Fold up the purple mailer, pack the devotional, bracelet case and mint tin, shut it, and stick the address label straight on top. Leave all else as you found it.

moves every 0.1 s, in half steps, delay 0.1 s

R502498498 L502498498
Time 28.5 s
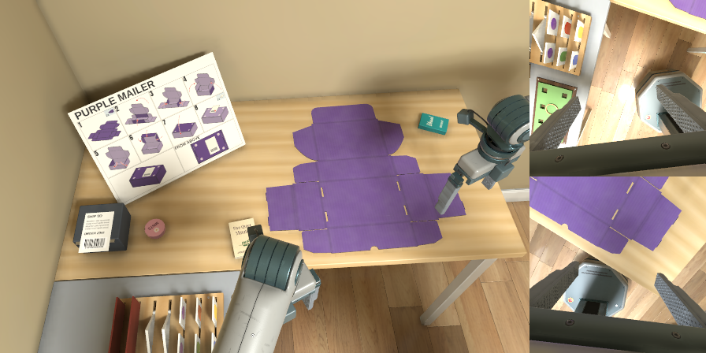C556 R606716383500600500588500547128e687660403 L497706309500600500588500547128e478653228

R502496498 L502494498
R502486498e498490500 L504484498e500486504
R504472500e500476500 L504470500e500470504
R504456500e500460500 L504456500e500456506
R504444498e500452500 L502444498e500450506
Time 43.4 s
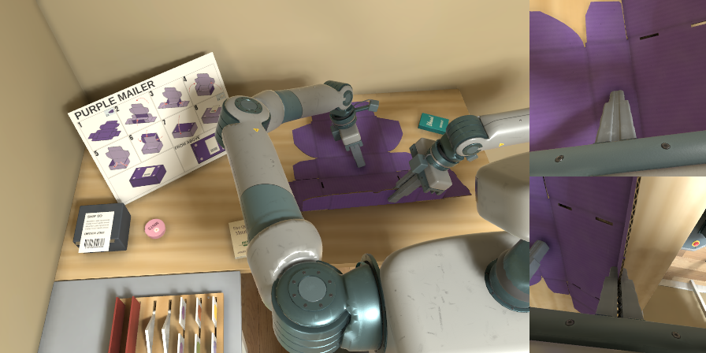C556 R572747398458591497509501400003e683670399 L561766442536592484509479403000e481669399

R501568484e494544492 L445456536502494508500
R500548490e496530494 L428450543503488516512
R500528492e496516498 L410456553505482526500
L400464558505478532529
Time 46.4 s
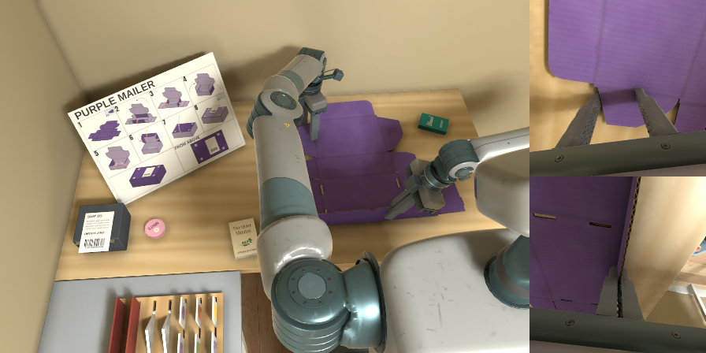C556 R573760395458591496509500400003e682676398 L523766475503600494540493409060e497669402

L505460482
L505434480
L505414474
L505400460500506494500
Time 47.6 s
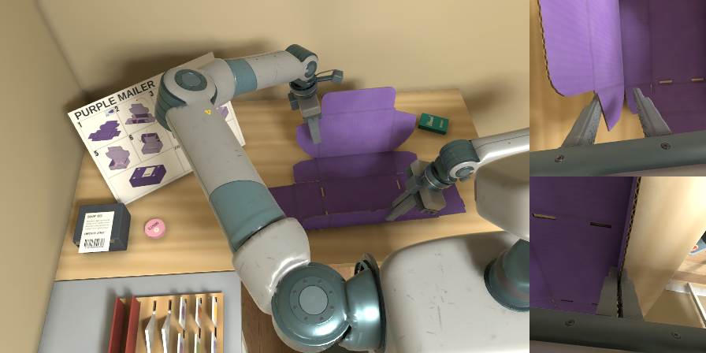C556 R573760394458591495510499401003e683676398 L525740447523597502514499401030e453644388

L502548490504508490486
L500538504
L502522508500502500500
hold
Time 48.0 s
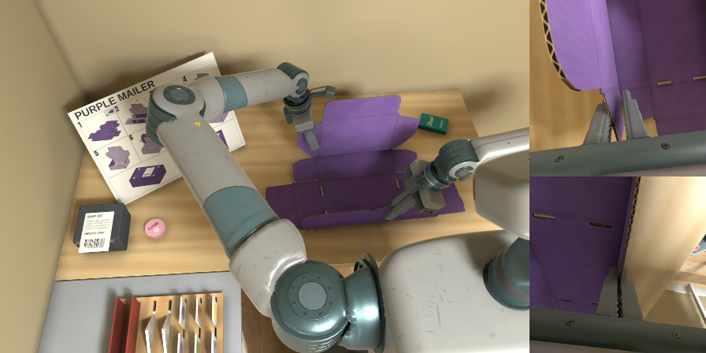C556 R573760395458591495510500401003e682676398 L525746447528596503510500400017e452650387

hold
hold
L498498498500500500484
hold
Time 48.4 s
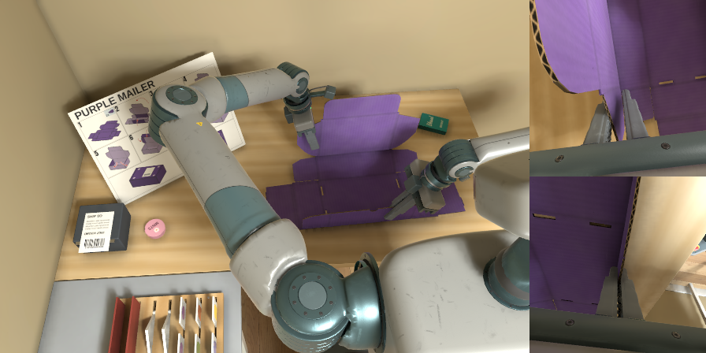C556 R572760395458591496510500400003e682676398 L525747447527596502509500400003e452650388

hold
hold
hold
hold
L500482490e498484498
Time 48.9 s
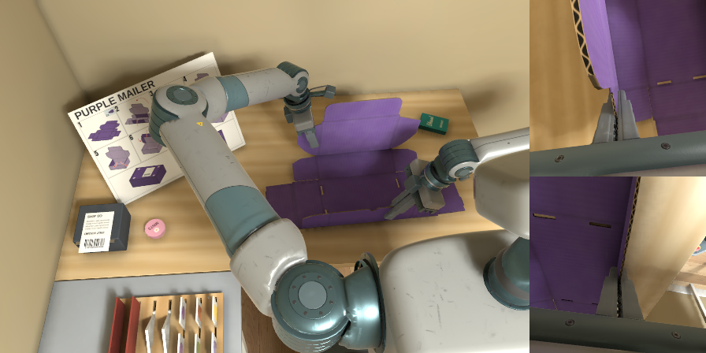C556 R572760395458591496510500400003e682676398 L525747447527596502509499400002e452650388

L501464478
L503448462
L506444446
L509450428
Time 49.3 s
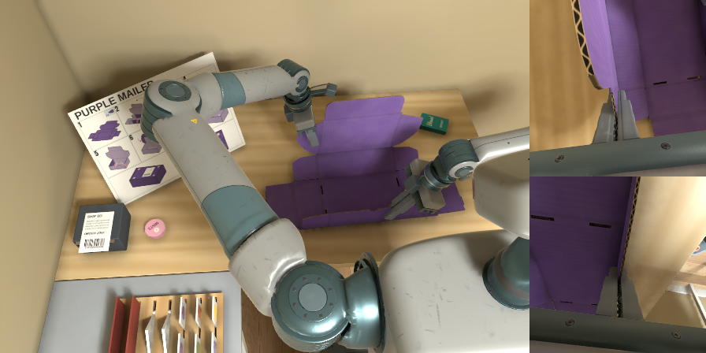C556 R572760395458591495511500401003e683676398 L525739442527596505510502401002e448644385

L511464416e475472479
L513482408492502500500e479476481
L513498406490502500500
L511516412486500499500
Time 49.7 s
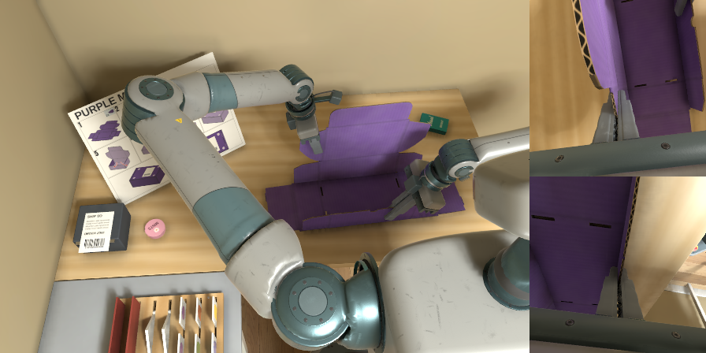C556 R573760395458591495511499401003e683676398 L527735428527596505510502401002e443638380

L511528420484500499500
L508542434482502499500
L506552446484502499500
L503552464486500499500
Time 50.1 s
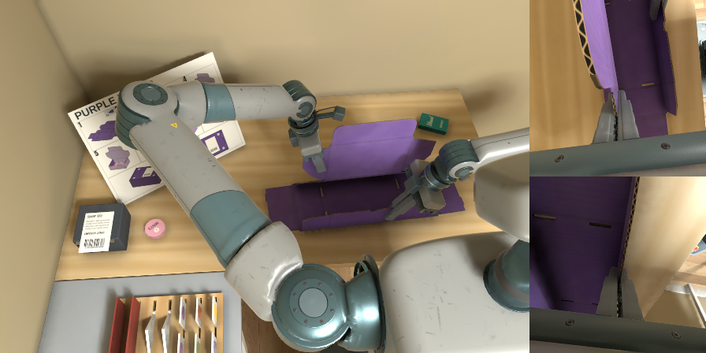C556 R573760394458591495511500401003e682676398 L528739416528596497510494401002e441641379

L503542480490500500500
L500520500490500500500
L499500514490500500500e516504513
L497482536488500500500e521496517
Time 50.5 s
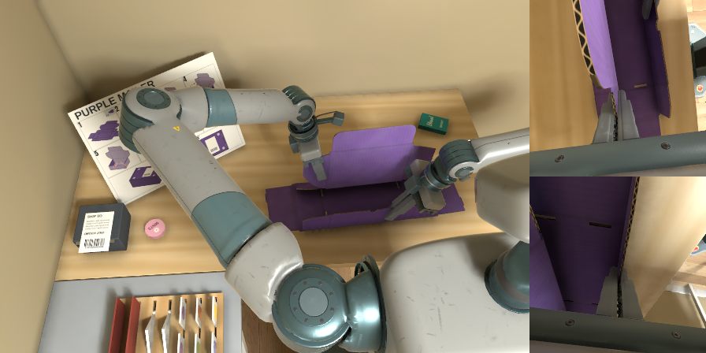C556 R573760394458591495511500401003e682676398 L528741415529595491509488401002e442644380

L494466558490500500500
L493464574490500500500
L493474578490498500500
L495488572490500500500
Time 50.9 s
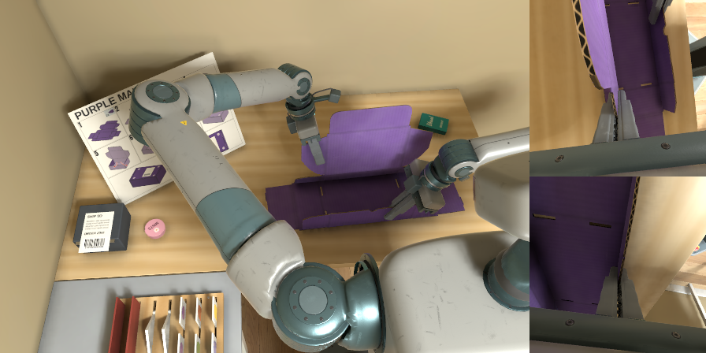C556 R572760395458591495510500401003e682676398 L527735427530594484509480402002e447643384

L496496560490500500528
L497498536
L499498516
Le508494504
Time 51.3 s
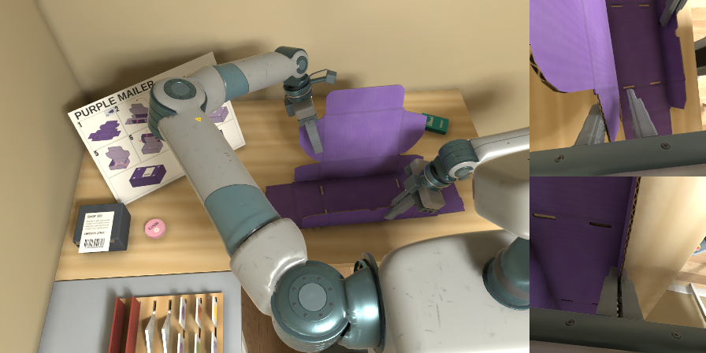C556 R572760395458591496510500400003e682676398 L526735436530593479509475403030e453646388

L498500502
L481504517498496500500
L459510533496490498514
L423516531496480494500
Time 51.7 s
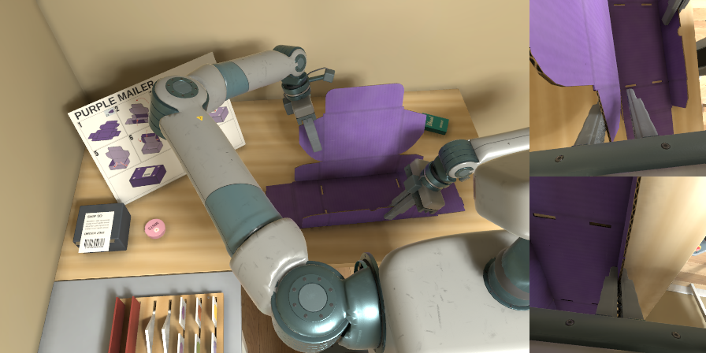C556 R572760395458591496510500400003e682676398 L523736438530593479511475404034e453646388

L397518518498474490500
L414514507500478492500e445520462
hold
hold
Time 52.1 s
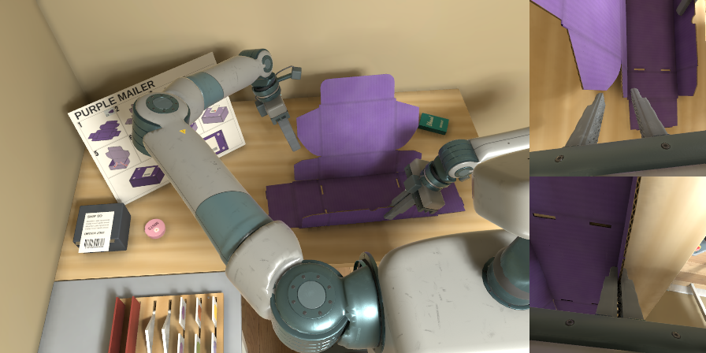C556 R572760395458591496509500400003e683676398 L509739441538591482522473406044e444650382

hold
L502498498
hold
hold
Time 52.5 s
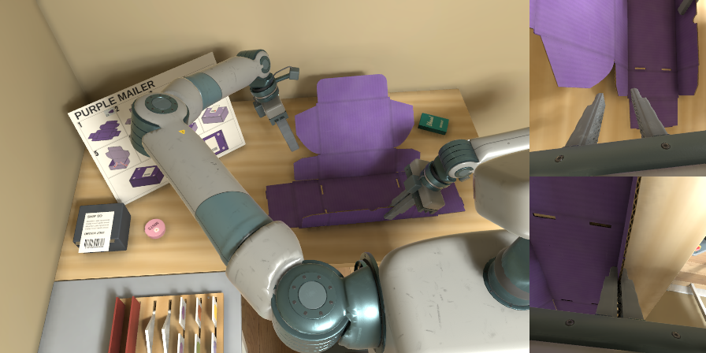C556 R572760395458591496509500400003e682676398 L509739441537591483522473406044e444650382

L500544510496488498500
L505590518490476496460
L522620507482468493460e537590521
L541612485478470491460e537580517
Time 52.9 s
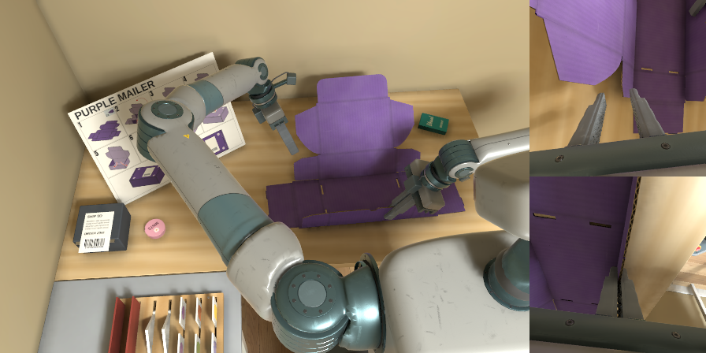C556 R572760395458591497509500400003e682676398 L510748443540590482530469410025e446655383

L542576454484478493500e508548498
L533536429e477514479
L525490419506498504500e457470472
L531462419512502510500
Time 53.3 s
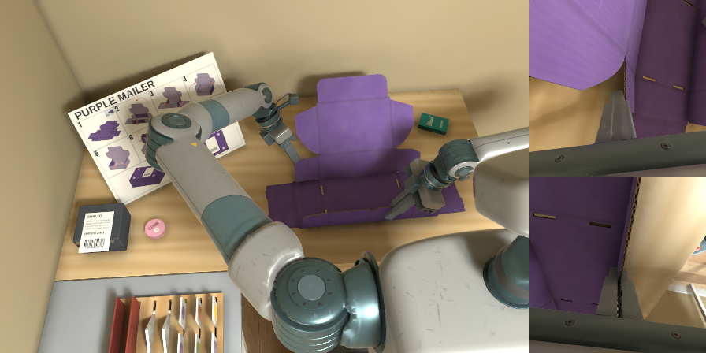C556 R572760395458591496509500400003e683676398 L516760433545587481540461417000e445663382

L552452434517504517500
L576458453521504517500
L593476481523504517500
L596494506523502517500e580456557
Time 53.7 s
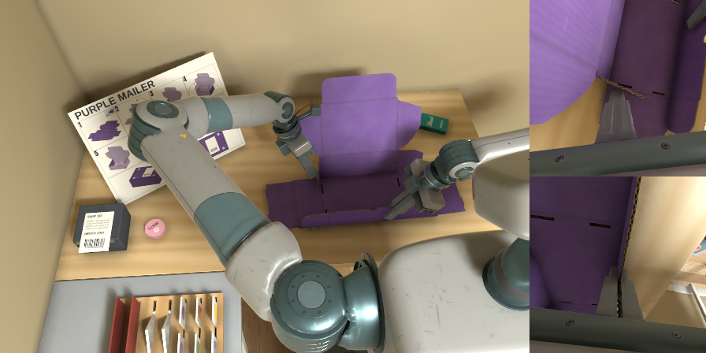C556 R572760395458591496509500400003e683676398 L528754424535593492541477412000e445651383

L583512529521502517500
L562522544517502517500
L539524539511500516500
L521516521505500514500
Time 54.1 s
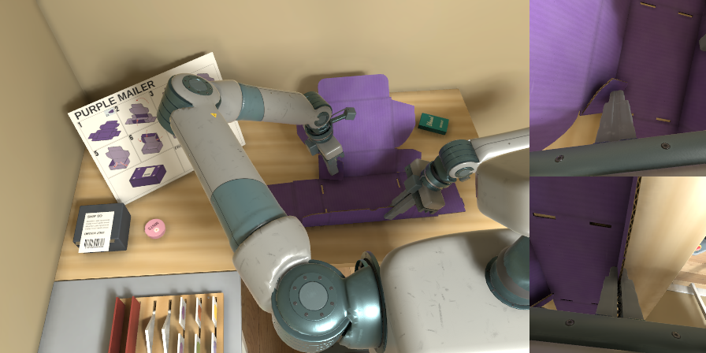C556 R573760395458591496509500400003e682676398 L540757431525597502542491410000e461647393

L513498466
L511474416500500502500e492466494
L502438394500500498500e469440479
L490410396e457426468
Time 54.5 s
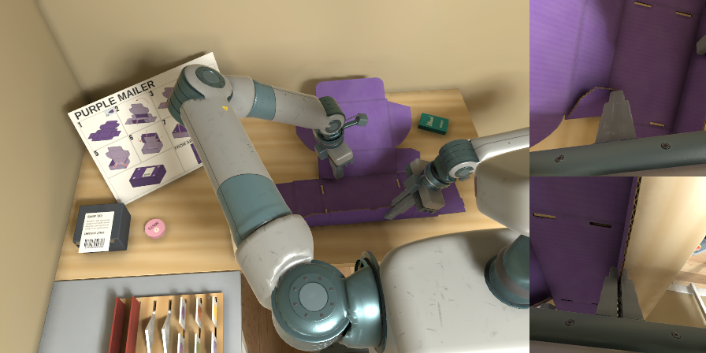C556 R573760395458591496509500400003e683676398 L542754421522598503542493410000e461641393

L462418389e424448449
L435446372e396488432
L425478367
L431498375
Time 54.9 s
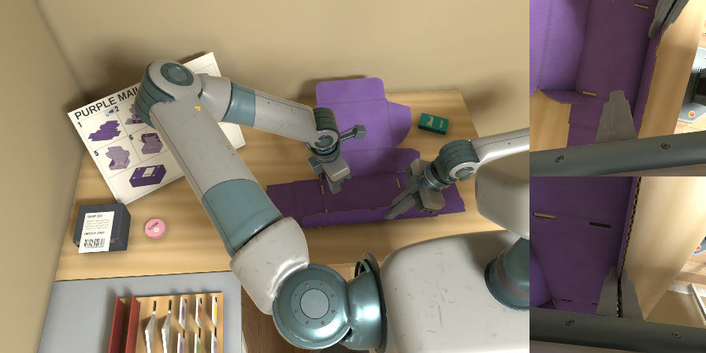C556 R573760395458591496509500400003e683676398 L533742400522597503542493410000e446635382

L442522392e426546443
L449546412e434572448
L460570446
L469582481
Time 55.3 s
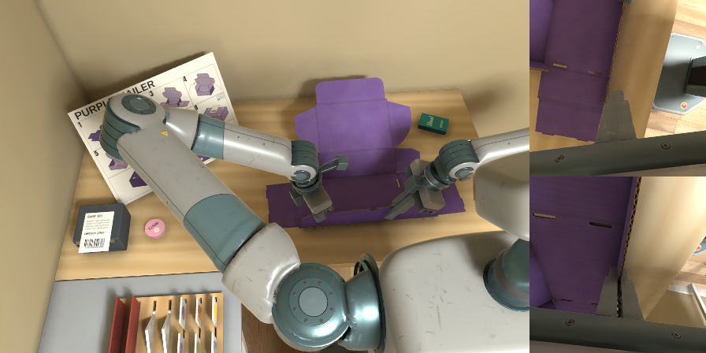C556 R572760395458591497509500400003e683676398 L524749384522597503542493410000e433646372

L479562519e492554492
L488534548e496538496
L497510572e508516508
L509500584e527498527
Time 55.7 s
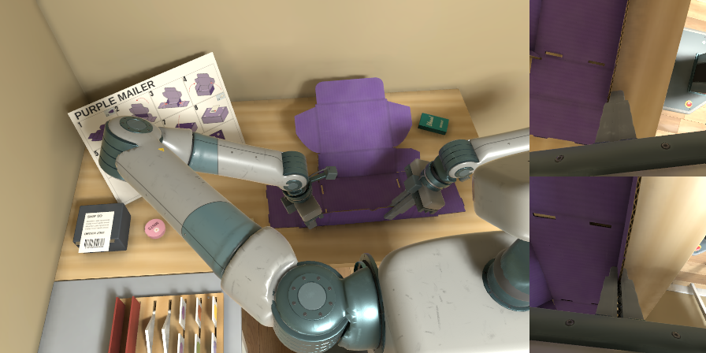C556 R572760395458591497509500400003e683676398 L521758390522597502542492410000e432653371

L535498583e550496548
L561498572e566496560
L587498541
L596496512
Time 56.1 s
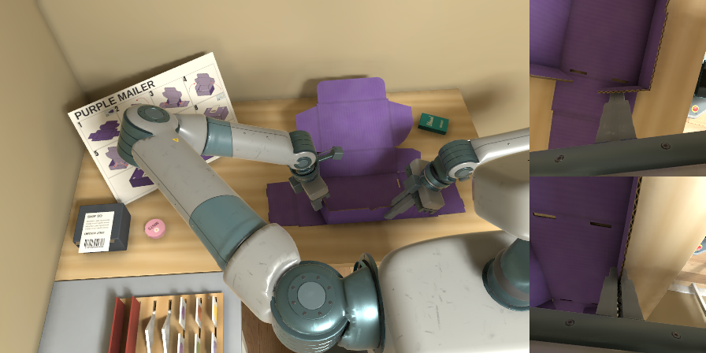C556 R572760396458591497508500400003e683677398 L528758402522597502542492410000e439653378

L587498481
L571498465
L547498462
L527498469
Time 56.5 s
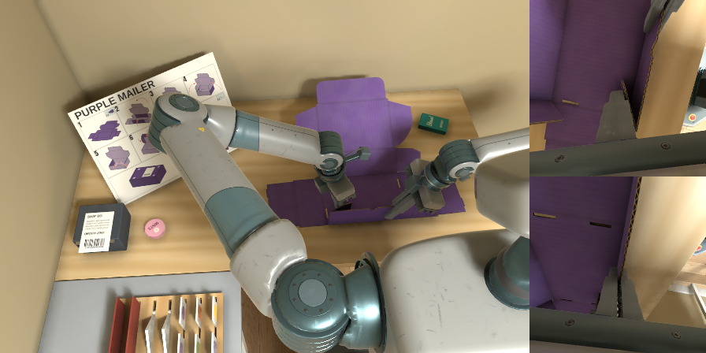C556 R573760395458591497509500400003e683676398 L543758399522598502542493410000e453656388

hold
L504498494
L501488520500508502500
L498470546502516508500
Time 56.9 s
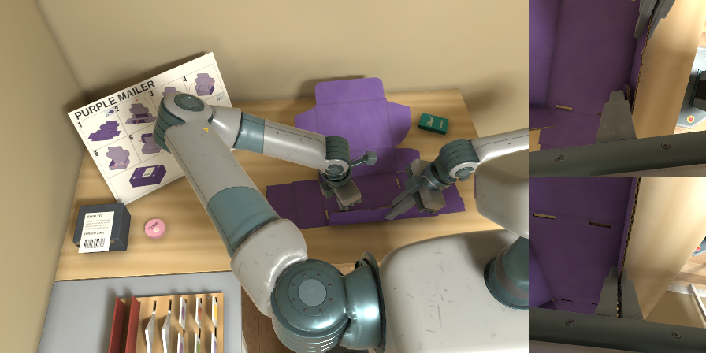C556 R573760395458591496509500400003e683676398 L545757398521598502541493409000e454656389

Re498502502 L488432562504528512500e525424515
L476402563505536516540
L451406570501542518500
L431436578497542518540
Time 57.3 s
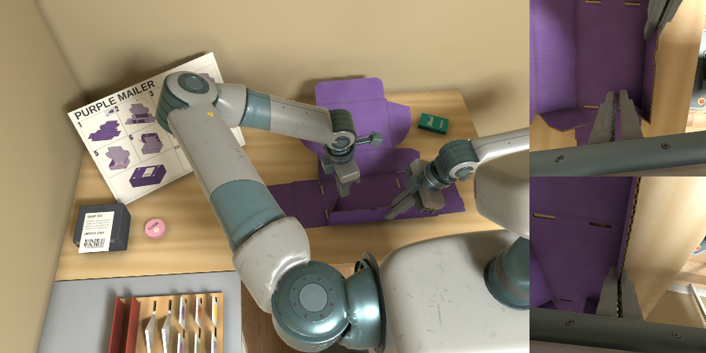C556 R573760395458591496509500400003e682676398 L541744410513599501522498403039e457641390

L429480571495528514540
L442514554498514508540
L465540527500504502540
L484548501502502500540e498528502
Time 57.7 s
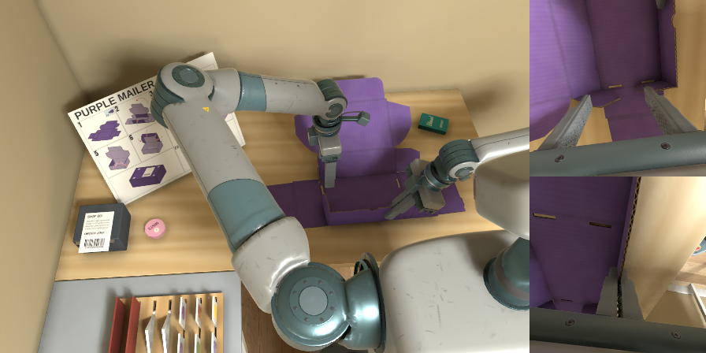C556 R573760395458591496509500400003e683676398 L530744421507600497510497401117e455641389

L497532476502500500500
L506512456
L506500452
L504506454498500500479
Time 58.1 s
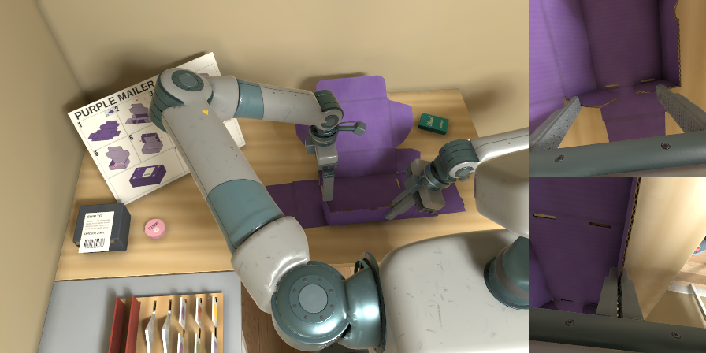C556 R573760395458591496509500400003e682676398 L530747416507600499510499400128e454642389

L501514462
L501522466496500500460
L503524476
L504518488
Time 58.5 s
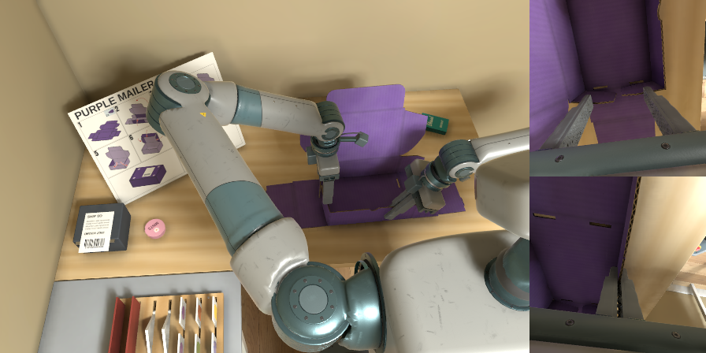C556 R573760395458591496509500400003e682676398 L531749410507600500510499400086e454643388

hold
hold
hold
R498502500498500500521
hold
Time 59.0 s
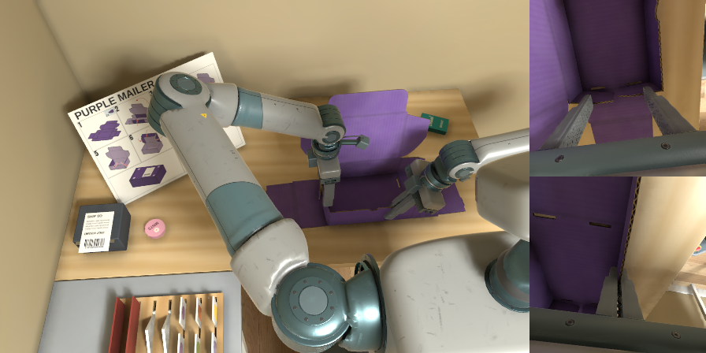C556 R573760395458591497509501400003e682676398 L531749410507600500510499401086e454643389

hold
hold
R514478501502494496500
R540440505508484490500
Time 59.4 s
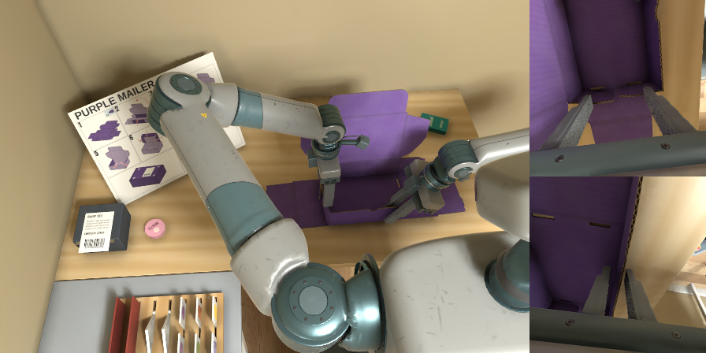C556 R572760395458591496509500400024e682676398 L531749409507600499510499401086e454643389

R566412506513472484500
R582406505515466481500
R592434489513464478500
R603476470513462480500e553448470
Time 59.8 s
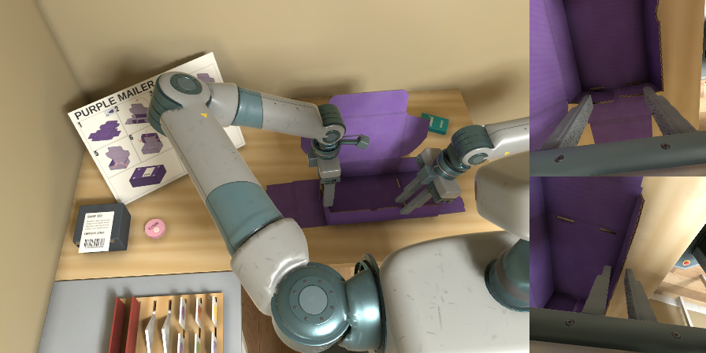C556 R584746396467594497526506404024e689661397 L531749410507600499510499401086e454643389

R599528464509468484476
R583576477
R554586504
R529566535
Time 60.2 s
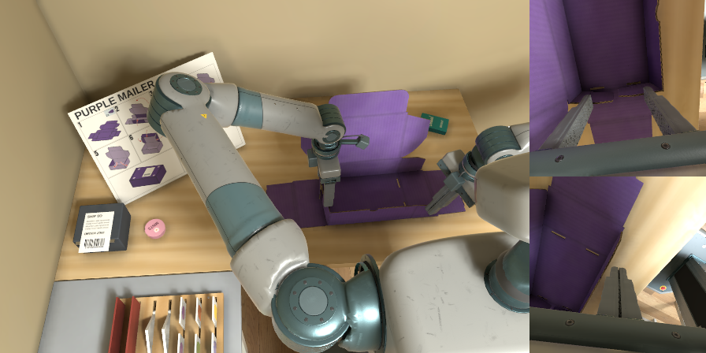C556 R599749391475597497542508410000e697660391 L531749410507600499510499401086e454644389

R504532562e488504510
R485510580502500498500e469490527
R461502581e446490542
R435498568
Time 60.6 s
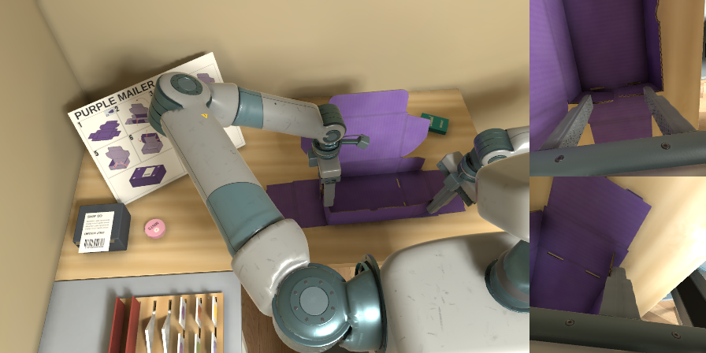C556 R601758402476597497542508410000e694663393 L531749410507600499510499401086e454644389

R414498541
R404498510
R409498481500500498500 L498512496
R426498457
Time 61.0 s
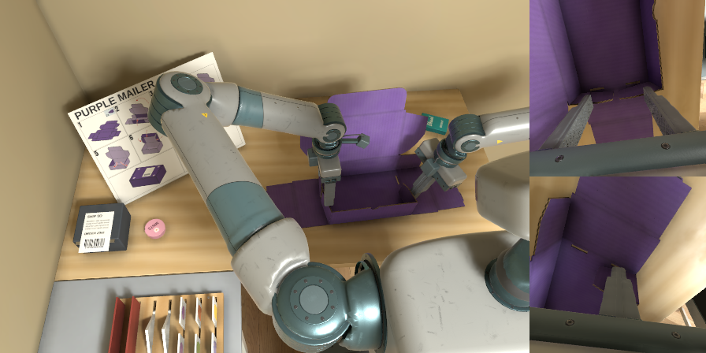C556 R589758409477597497542508410000e683664400 L531749410507600499510498401086e454643389

R448498452e453510522
R470498457e474508511
R487498474502500500500e486504505
Re494502502
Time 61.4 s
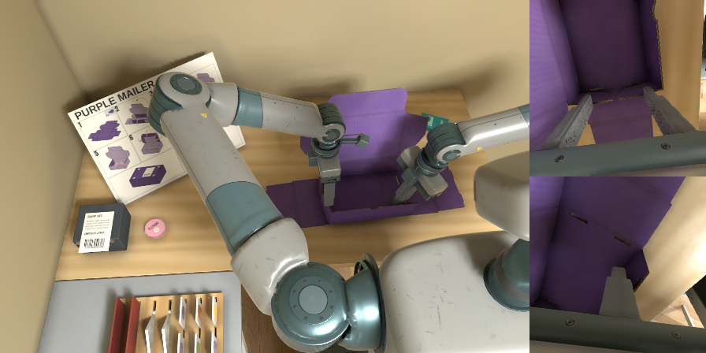C556 R578758402478597497542507410000e673666405 L531749410507600498509498400087e454643389

R498492508500496500500
R495482534502488500500
R498454560512472506500
R509420572525452515500
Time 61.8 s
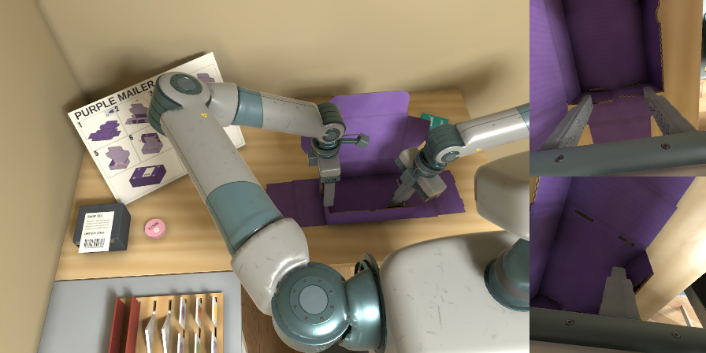C556 R577756404478597498547509412000e673663406 L531749410507600498509498400086e454644389

R529414573535440523500e581434465
R552438564533440529500e602452446
R566470556527444531500e607480434
R572488555523448531500e603504428
